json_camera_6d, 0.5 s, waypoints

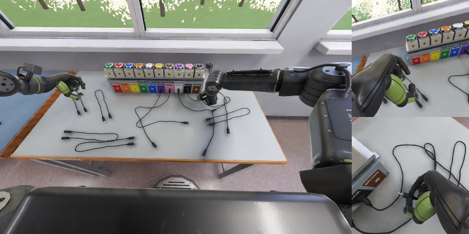R 147 -100 688, -51 27 82, 85 5 52, 2, tips 18 34 107, 19 55 108, 7 45 62, -10 43 56, -22 42 51. L -403 -108 517, 41 40 82, 16 86 -49, 13, tips 17 -27 106, 17 -66 108, 6 -44 74, -10 -40 66, -21 -39 60. Base. Head 1 56. Camera 559, 0 -56 -83
{"right": {"position": [0.147, -0.100, 0.688], "rotation": [-0.099, -0.960, 0.261, 0.854, 0.053, 0.517], "gripper": 0.002, "thumb": [0.018, 0.034, 0.107], "index": [0.019, 0.055, 0.108], "middle": [0.007, 0.045, 0.062], "ring": [-0.010, 0.043, 0.056], "little": [-0.022, 0.042, 0.051]}, "left": {"position": [-0.403, -0.108, 0.517], "rotation": [0.900, -0.327, -0.288, 0.155, 0.858, -0.490], "gripper": 0.013, "thumb": [0.017, -0.027, 0.106], "index": [0.017, -0.066, 0.108], "middle": [0.006, -0.044, 0.074], "ring": [-0.010, -0.040, 0.066], "little": [-0.021, -0.039, 0.060]}, "base": [0.000, 0.000, 0.000], "head": [0.021, 0.970]}

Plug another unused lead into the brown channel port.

{"right": {"position": [0.126, -0.120, 0.714], "rotation": [0.184, -0.945, 0.271, 0.869, 0.285, 0.405], "gripper": 0.000, "thumb": [0.018, 0.039, 0.103], "index": [0.020, 0.047, 0.104], "middle": [0.007, 0.045, 0.063], "ring": [-0.011, 0.043, 0.056], "little": [-0.022, 0.042, 0.051]}, "left": {"position": [-0.403, -0.108, 0.517], "rotation": [0.900, -0.327, -0.287, 0.155, 0.858, -0.490], "gripper": 0.012, "thumb": [0.017, -0.028, 0.106], "index": [0.017, -0.067, 0.107], "middle": [0.006, -0.044, 0.074], "ring": [-0.010, -0.040, 0.066], "little": [-0.021, -0.038, 0.059]}, "base": [0.000, 0.001, 0.000], "head": [0.021, 0.969]}
